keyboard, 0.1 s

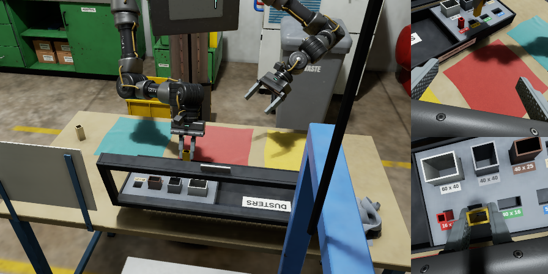R -66 757 917, -7 91 -41, -99 -1 14, 25. L 192 665 1105, -70 57 -43, -52 0 85, 110. Base. Camera 884, 0 60 80, 100 0 0

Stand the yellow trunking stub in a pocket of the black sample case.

R> d3 f5 x4
